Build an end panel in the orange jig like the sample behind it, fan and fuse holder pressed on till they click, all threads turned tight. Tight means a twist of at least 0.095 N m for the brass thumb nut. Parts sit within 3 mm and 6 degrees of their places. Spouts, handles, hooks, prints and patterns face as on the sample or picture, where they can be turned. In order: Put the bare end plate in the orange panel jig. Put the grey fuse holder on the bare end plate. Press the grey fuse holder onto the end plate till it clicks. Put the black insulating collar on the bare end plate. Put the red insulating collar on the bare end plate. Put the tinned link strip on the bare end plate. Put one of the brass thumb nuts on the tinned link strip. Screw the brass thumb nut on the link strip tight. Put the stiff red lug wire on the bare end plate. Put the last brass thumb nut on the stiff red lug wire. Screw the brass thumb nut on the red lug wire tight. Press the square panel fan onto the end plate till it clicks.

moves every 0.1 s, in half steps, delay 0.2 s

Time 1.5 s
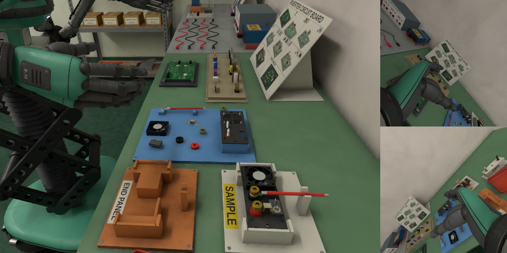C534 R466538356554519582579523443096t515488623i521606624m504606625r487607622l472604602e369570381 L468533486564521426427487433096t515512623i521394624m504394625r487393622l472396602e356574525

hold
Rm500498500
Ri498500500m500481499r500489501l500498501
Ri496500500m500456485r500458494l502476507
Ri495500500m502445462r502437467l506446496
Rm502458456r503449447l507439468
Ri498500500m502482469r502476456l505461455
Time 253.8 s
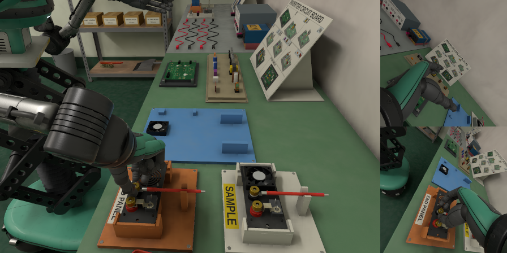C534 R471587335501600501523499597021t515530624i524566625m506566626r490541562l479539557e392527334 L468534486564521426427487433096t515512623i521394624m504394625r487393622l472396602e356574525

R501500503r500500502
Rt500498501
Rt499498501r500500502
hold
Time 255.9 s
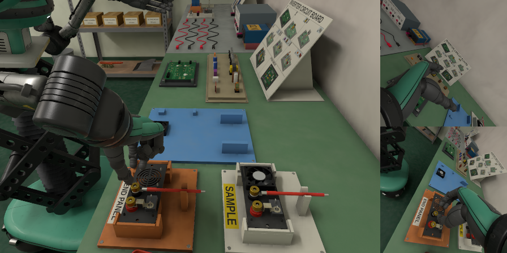C534 R471579335501600501523499597023t515528624i524566625m506566626r490541566l479538559e390525334 L468534486564521426427487433096t515512623i521394624m504394625r487393622l472396602e356574525

Rt500494501i499508502m500495497
Rt500481503i497522503m499482482
Rt500468501i494533500m499478464
Rt501467497i494531496m500485458
Rt501477496i495519496m501496473
Ri497508497m501499487
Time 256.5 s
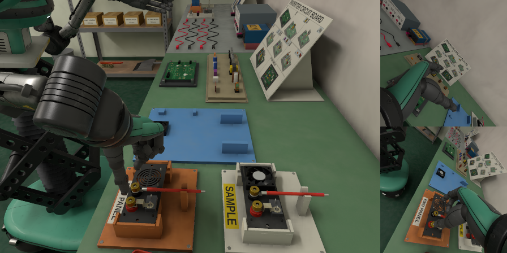C534 R471579335501600501523499597057t515499626i518598626m505543590r490541566l479538559e391525334 L468534486564521426427487433096t515512623i521394624m504394625r487393622l472396602e356574525

Rt500496499m501500494
Rm500500495
R500498504499502502500t500505501i500498500m500501497
R500498513503508503500t500511501i500493500
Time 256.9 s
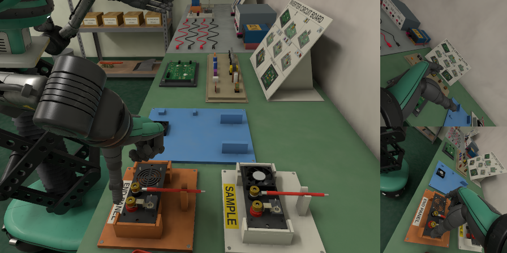C534 R471579335501600501523499597070t515488623i515602625m506543576r490541566l479538559e391525334 L468534486564521426427487433096t515512623i521394624m504394625r487393622l472396602e356574525

R501500526507518505500t500512501i500490500
R501502543512532507500t500513500
R501500560515544510500t499512500i499491499
R500500568517550513500t499513500i499489500
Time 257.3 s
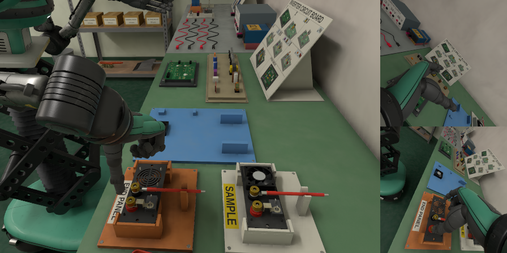C534 R472579340498600505534496594051t515501624i516591626m506544574r490541566l479538559e388527334 L468534486564521426427487433096t515512623i521394624m504394625r487393622l472396602e356574525

R500502568519550513500t500508500i500491500m500500499r500500499l500501500e458516510
R500502568519550513500t501500500i500499500m500500499r499500500
R499502570519550511500t500502500i500498500m500499500
R501502571519552511500t500512499i501486499m500500499r500500499
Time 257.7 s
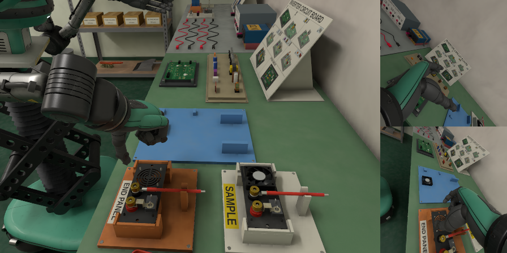C534 R471579353493598517561491578035t515512624i515581625m506544574r490541566l479539559e382530336 L468533486564521426427487433096t515512623i521394624m504394625r487393622l472396602e356574525

R499502570519552511500t500499500i500499500m500500499r500499500
R499502570519550513500t500499500i500502500m500500501e462504511
R498504570519550513500m500500501e464500510
R498504570519550513500e465516519
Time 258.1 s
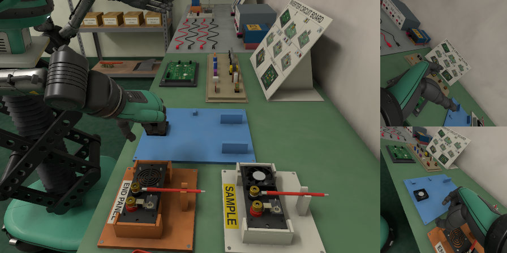C534 R472579370493594534588490547032t515514624i515578625m506543573r490540566l479539559e371533339 L468534486564521426427487433096t515512623i521394624m504394625r487393622l472396602e356574525

R497504571519552513500e468524524
R498506574519552513500
R499514572517548511500
R499534566514538509500
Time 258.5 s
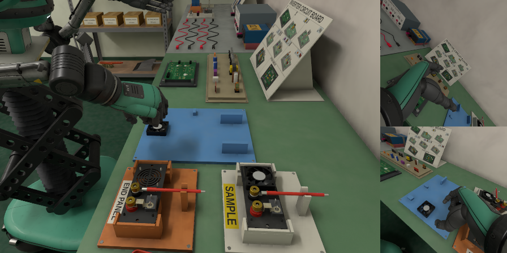C534 R471580385499588547599495512033t515514624i515580625m506543574r490540566l479539559e365536343 L468533486564521426427487433096t515512623i521394624m504394625r487393622l472396602e356574525

R499546553511526506500
R500542534
R501528515
R499514504
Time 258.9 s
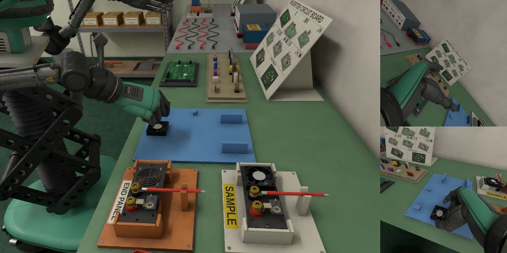C534 R472588396505585553600500492033t515514624i515580625m506543574r490540566l479539559e364541347 L468534486564521426427487433096t515512623i521394624m504394625r487393622l472396602e356574525

hold
hold
hold
hold
R504504500
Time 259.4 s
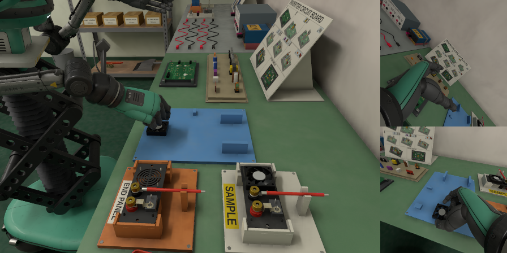C534 R471589397505585553600500492033t515514624i515580625m506543574r490540566l479539559e364542347 L468534486564521426427487433096t515512623i521394624m504394625r487393622l472396602e356574525

R509510499
R511518500
R510522497
R504522500
R503516499
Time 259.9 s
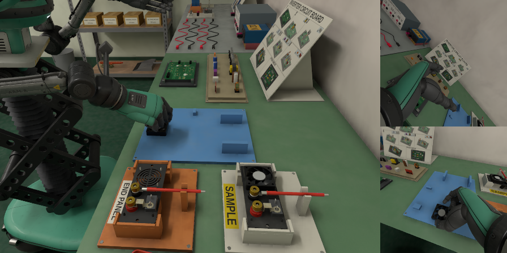C534 R473592397504585553600500492033t515514624i515580625m506543574r490540566l479539559e366543347 L468534486564521426427487433096t515512623i521394624m504394625r487393622l472396602e356574525

R500508500
hold
R498500499
hold
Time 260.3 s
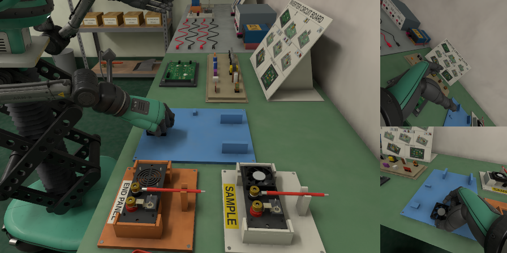C534 R474595396505585553600500492033t515514624i515580625m506543574r490540566l479539559e367544347 L468534486564521426427487433096t515512623i521394624m504394625r487393622l472396602e356574525

R500500500
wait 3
Rt500506500i500495500
hold
Rt500506500i500495500
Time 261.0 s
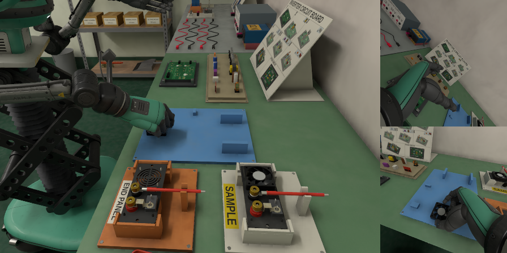C534 R473595396505585553600500492032t515514624i515579625m506543574r490540566l479539559e366544347 L468534486564521426427487433096t515512623i521394624m504394625r487393622l472396602e356574525

hold
Rt500507499i501493499m500500498r500501498l500500499
Rt500508499i501492499m500500497l500500498
Ri501492499r500500497
Rm500500498r500500498l500500498
Rt500508499i500493499m500500498r500501498
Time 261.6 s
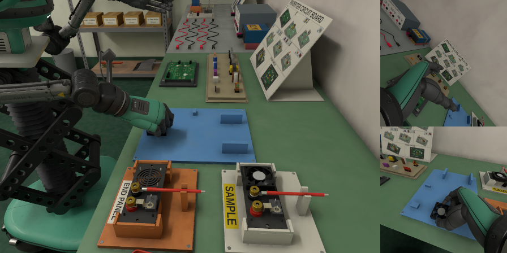C534 R474595396505585553600499492025t515519624i516575625m506543572r490540564l479540558e366544347 L468534486564521426427487433096t515512623i521394624m504394625r487393622l472396602e356574525

Rt500508499i500492499m500500498r500501498l500501498
Rt500508499i501492499m500500498r500501498
R498498499t500509498i501491498m500500498r500500498
R499488497t500511498i501489498m500501498l501500499
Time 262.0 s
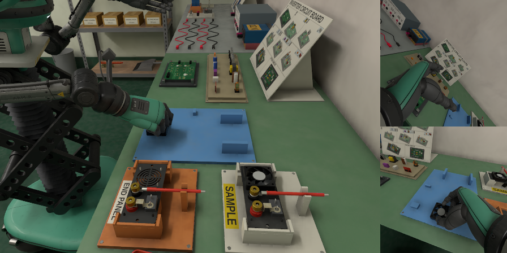C534 R474595396505585553600499492021t516522624i516572625m506543569r490541561l478540555e367544347 L468534486564521426427487433096t515512623i521394624m504394625r487393622l472396602e355574525

R500468496t500512497m500501498r500501498l501500498
R501442492t500510498i501491498m500500497r500501497
R503430474t500507499i500493499m500500497l500501498
R503432446500498500500m500500497r500501497l500501498
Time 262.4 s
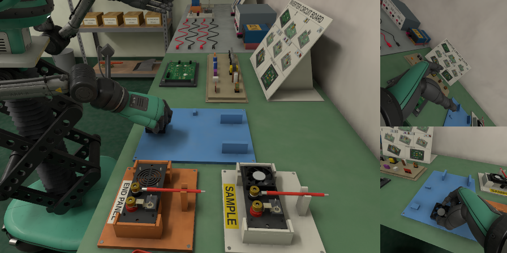C534 R473589395505585553600500492021t515523624i516572625m506544566r490542559l479541554e366542346 L468534486564521426427487433096t515512623i521394624m504394625r487393622l472396602e356574525

R503450418t501509498i501490498m500501498
R503474401t501512497i502488497
R504492393t501514497i502486497l500500499
R504498391500498500500t500507499i500493499m500500499
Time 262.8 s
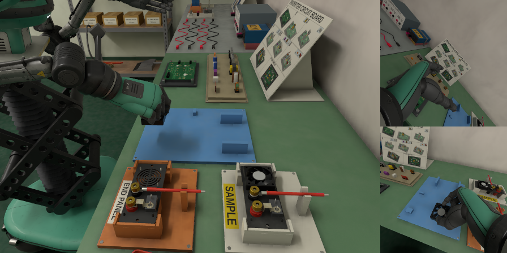C534 R474579381504585553600500493021t515522624i516572625m506545563r490543556l478541552e364537344 L468533486564521426427487433096t515512623i521394624m504394625r487393622l472396602e356574525

R504500391t500510498i500491498
R504500391500498500500t501512497i501489497
R505506400t501514497i502486497e523498489
R504516414t501516496i502484496
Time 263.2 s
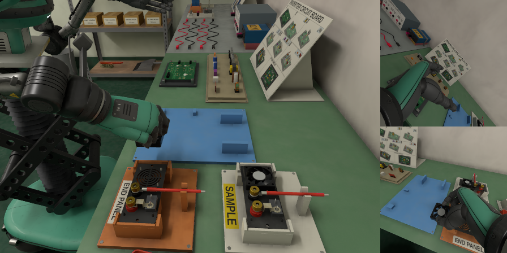C534 R475578358504585553600500494021t515522624i515572625m506545563r490543556l478541551e365538344 L468534486564521426427487433096t515512623i521394624m504394625r487393622l472396602e355574525

R502522437t501518495i502482495
R501522464t501519495i502481495
R499518485
Rt501513497i501487497
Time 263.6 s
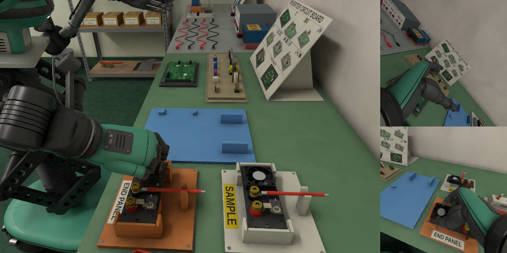C534 R476582345503584553600500494021t515522624i515572625m506545563r490543556l478541551e369538342 L468534486564521426427487433096t515512623i521394624m504394625r487393622l472396602e356575525

Rt501507499i501493499r499501499
hold
hold
hold
